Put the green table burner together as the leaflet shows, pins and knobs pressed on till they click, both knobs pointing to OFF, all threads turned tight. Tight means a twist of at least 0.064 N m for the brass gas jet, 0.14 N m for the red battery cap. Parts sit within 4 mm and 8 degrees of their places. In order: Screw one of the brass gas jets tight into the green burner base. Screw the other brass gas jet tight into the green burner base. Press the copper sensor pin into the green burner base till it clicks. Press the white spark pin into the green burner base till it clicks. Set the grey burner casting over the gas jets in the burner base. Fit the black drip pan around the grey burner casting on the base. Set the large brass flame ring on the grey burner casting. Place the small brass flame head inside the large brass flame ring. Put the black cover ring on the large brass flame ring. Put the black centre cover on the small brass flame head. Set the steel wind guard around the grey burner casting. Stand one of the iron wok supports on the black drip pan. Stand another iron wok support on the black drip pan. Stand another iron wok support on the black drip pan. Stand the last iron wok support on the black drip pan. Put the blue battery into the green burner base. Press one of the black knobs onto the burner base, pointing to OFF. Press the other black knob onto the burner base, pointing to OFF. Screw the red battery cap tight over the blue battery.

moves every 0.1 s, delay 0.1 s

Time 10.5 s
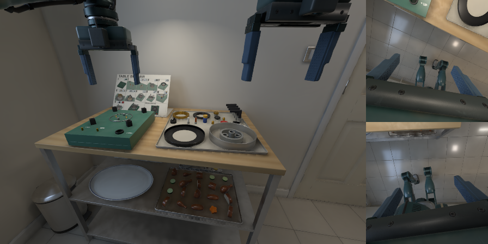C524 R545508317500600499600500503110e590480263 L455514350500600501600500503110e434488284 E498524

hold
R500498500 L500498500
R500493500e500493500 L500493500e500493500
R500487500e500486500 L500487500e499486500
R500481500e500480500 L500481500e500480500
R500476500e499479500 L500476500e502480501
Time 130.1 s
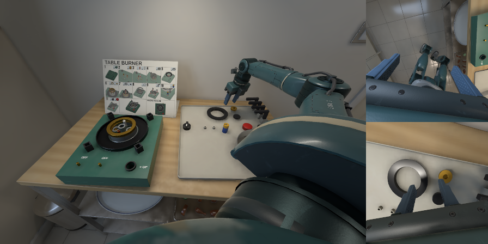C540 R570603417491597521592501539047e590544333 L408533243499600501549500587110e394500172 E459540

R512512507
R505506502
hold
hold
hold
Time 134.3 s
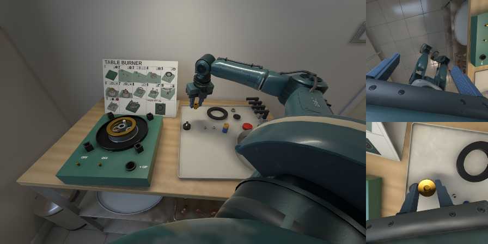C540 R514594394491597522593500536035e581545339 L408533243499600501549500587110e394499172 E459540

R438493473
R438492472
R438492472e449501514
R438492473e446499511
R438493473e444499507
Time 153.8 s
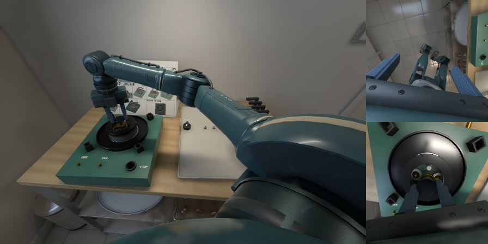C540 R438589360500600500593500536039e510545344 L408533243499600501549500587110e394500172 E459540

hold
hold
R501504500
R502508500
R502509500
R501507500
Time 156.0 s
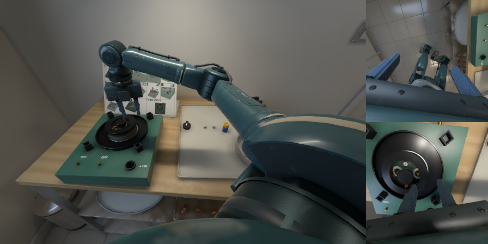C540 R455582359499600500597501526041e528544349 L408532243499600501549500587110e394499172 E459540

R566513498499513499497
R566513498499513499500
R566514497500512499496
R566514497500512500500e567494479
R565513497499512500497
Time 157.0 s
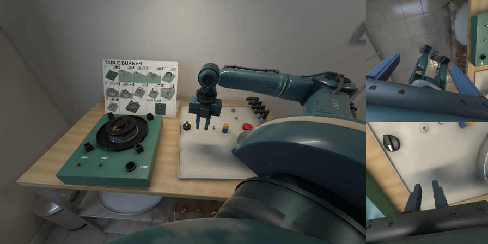C540 R525596356499600500598501481024e595541329 L408533243499600501549500587110e394500172 E459540

R563512497499512500497e531477454
R561511498500511499500e525481456
R550512498500509499500
R532515499500506500500
R515513500
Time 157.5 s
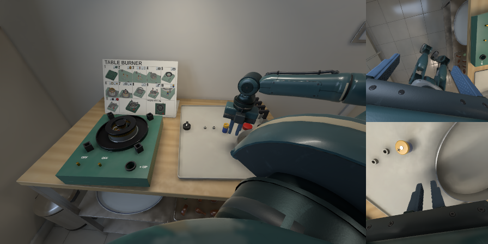C540 R557602355500600500593500462017e611529306 L408533243499600501549500587110e394500172 E459540

R505506500
R501501500
hold
hold
hold
hold
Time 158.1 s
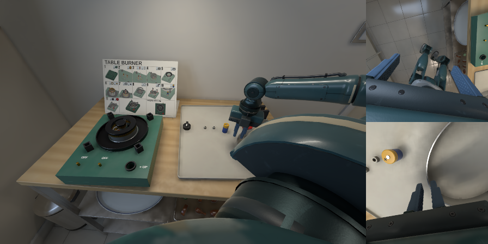C540 R561605355499600500592501460017e611528304 L408533243499600501549500587110e394500172 E459540

R499500500
hold
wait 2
R501507500
R502513500500501499500
R502517500
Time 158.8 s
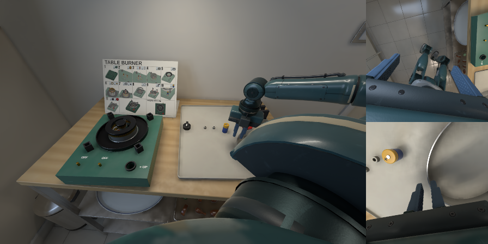C540 R561606355499600500592501460017e611528304 L408533243499600501549500587110e394500172 E459540

R501517500
R500515500
R500512500
R500507500
hold
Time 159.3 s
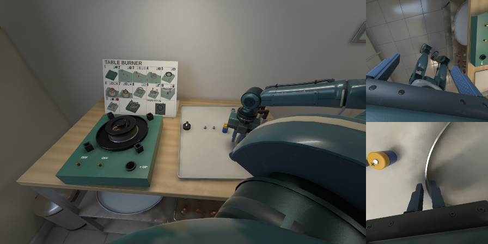C540 R561614355500600500591500459017e610529307 L408533243499600501549500587110e394500172 E459540

hold
R500500500500500500483
hold
hold
hold
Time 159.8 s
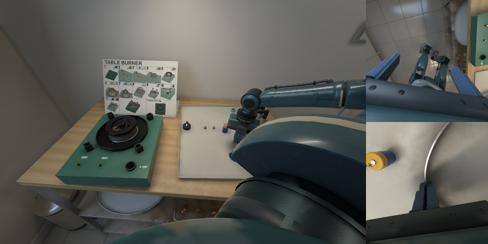C540 R561615355500600500591500459003e610529307 L408533243499600501549500587110e394500172 E459540

hold
hold
R500488500
R498475500
R492462499500497500500
R481457497499493499500e501503500
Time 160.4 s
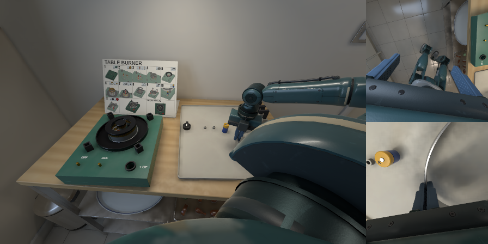C540 R560608355500600500591500460003e611528305 L408533243499600501549500587110e394500172 E459540

R463464494500487499500e494512516
R446477492500482500500
R437485491500479500500
R435489490500478499500
R435490490500478500500
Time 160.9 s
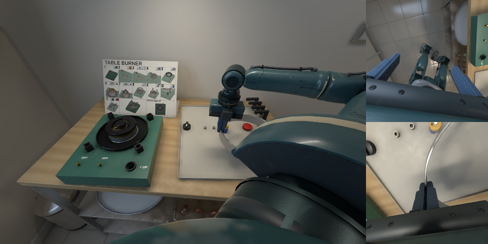C540 R536594351500600500599500488003e605534316 L408533243499600501549500587110e394500172 E459540

R435490490500478500500
R435490490500478500500
R434490490500478500500
R434490490500477500500
R434489490500477500500e430508527
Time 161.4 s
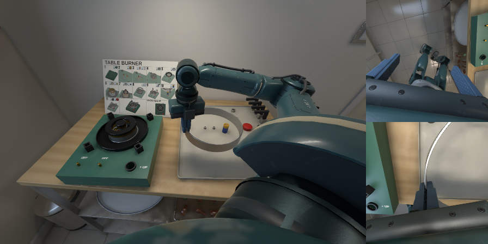C540 R501589346500600500596500529003e578547341 L408533243499600501549500587110e394500172 E459540

R434489489500478500500e431498520
R434489489501478500500e432492513
R434489490501478500500e434485507
R434490490500478500500e436480501
R434489490500478500500
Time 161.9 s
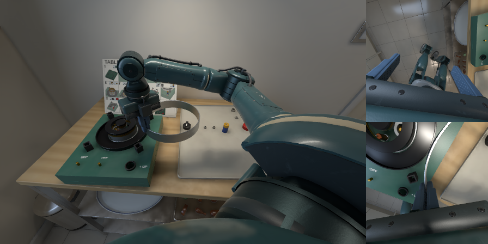C540 R466583341500600499576500565003e542545350 L408532243499600501549500587110e394499172 E459540

R434490490501478500500
R435492490501479500500
R438494491501480501500
R453509493501484501500
R470525497501490501500
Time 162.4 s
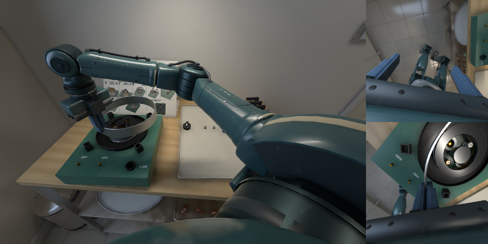C540 R435579336501600499548500588003e508539343 L408533243499600501549500587110e394499172 E459540

R486532500
R496527501e499510499
R500515501
R501505501
hold
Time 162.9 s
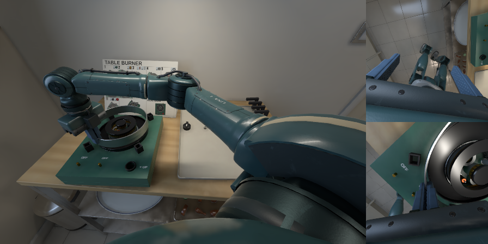C540 R427592335500600499540501592003e501544339 L408533243499600501549500587110e394500172 E459540

hold
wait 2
R500504500501500499500
R500509500502500499500
R500511500
R500510500
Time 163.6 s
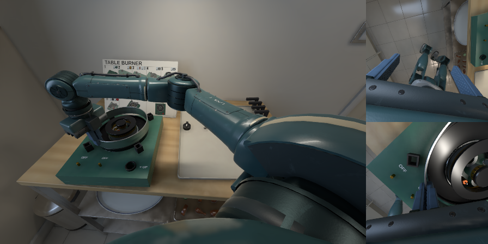C540 R427595335500600500540499592003e501545339 L408533243499600501549500587110e394500172 E459540

R500509500
R500508500
R500507500
R500507500
hold
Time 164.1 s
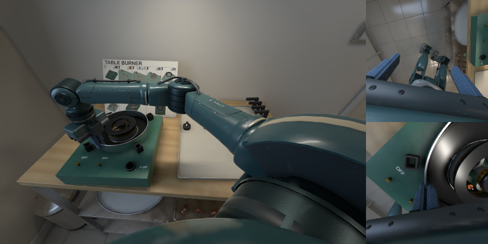C540 R427599335500600501540499592003e501548339 L408533243499600501549500587110e394500172 E459540

R500501500
hold
hold
R500501500500500500510
hold
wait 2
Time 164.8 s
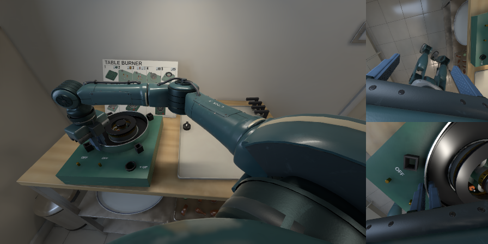C540 R427600335500600500540500592013e501549339 L408533243499600501549500587110e394500172 E459540

R500494500
R500484500
R507472502500499500500
R518464506
R534469512500498500500e531484517
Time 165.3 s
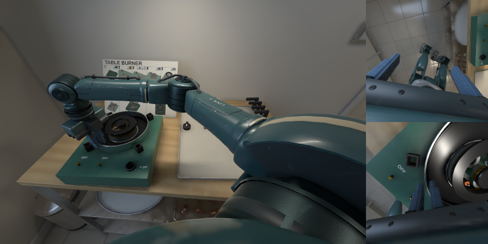C540 R428594335500600501540499592013e502546339 L408533243499600501549500587110e394500172 E459540

R549484517500497500500
R559497520500496500503
R562502521500496500500
R562503521500496499500
R562504521499496499500
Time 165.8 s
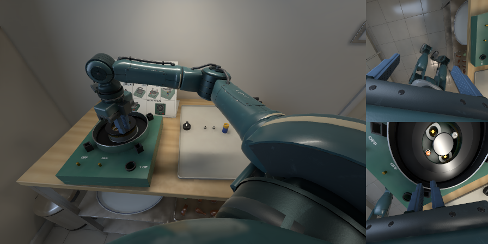C540 R453586344499600501535499594016e527543349 L408533243499600501549500587110e394500172 E459540

R562503521499496499500
R562503521500496499500e563499495
R562503521500496500500e560496490
R561503521500496500500
R561503520500496499503
